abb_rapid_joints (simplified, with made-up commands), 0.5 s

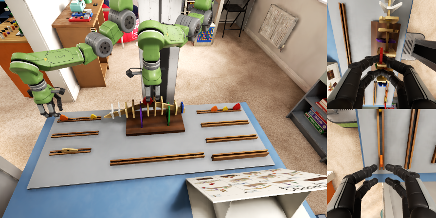R joints 46 2 52 50 134 129 87, 404 -537 82, 0 0 -100, 100 0 0, 17, tips 18 -17 147, 18 17 147, -18 16 147, -18 -17 147. L joints -36 4 79 28 58 -145 96, 470 -87 210, -1 0 -100, -100 -4 1, 0, tips 18 6 146, 18 -9 146, -18 -6 145, -18 4 145. Torso joints 754. Base. Camera 987 -115 698, -67 10 -74, 11 99 4
T_ROB_R: MoveAbsJ [46.5,1.5,51.8,49.9,133.6,129.3,87.0], v10, fine, tool0;
T_ROB_R: g_MoveTo 17.4;
T_ROB_R: Set_thumb [18.2,-16.6,146.5];
T_ROB_R: Set_index [18.4,16.9,146.5];
T_ROB_R: Set_middle [-18.4,16.4,146.7];
T_ROB_R: Set_ring [-18.4,-17.0,146.5];
T_ROB_L: MoveAbsJ [-35.8,4.3,78.6,28.0,58.1,-144.7,96.0], v10, fine, tool0;
T_ROB_L: g_MoveTo 0.0;
T_ROB_L: Set_thumb [18.0,6.2,146.0];
T_ROB_L: Set_index [18.4,-9.0,146.5];
T_ROB_L: Set_middle [-18.4,-5.7,145.1];
T_ROB_L: Set_ring [-18.4,3.7,145.4];
Set_torso [754.0];
Set_base [0.0,0.0,0.0];

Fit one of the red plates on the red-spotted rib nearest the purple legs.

T_ROB_R: MoveAbsJ [46.5,1.6,51.8,49.9,133.5,129.3,87.0], v10, fine, tool0;
T_ROB_R: g_MoveTo 17.8;
T_ROB_R: Set_thumb [18.2,-16.7,146.5];
T_ROB_R: Set_index [18.4,17.2,146.6];
T_ROB_R: Set_middle [-18.4,16.6,146.2];
T_ROB_R: Set_ring [-18.4,-17.1,146.5];
T_ROB_L: MoveAbsJ [-36.1,3.7,78.2,28.9,57.1,-144.0,95.5], v10, fine, tool0;
T_ROB_L: Set_thumb [18.1,-20.2,129.5];
T_ROB_L: Set_index [18.4,29.9,119.7];
T_ROB_L: Set_middle [-18.4,28.5,120.9];
T_ROB_L: Set_ring [-18.4,-31.1,119.5];
Set_base [0.1,0.1,0.0];
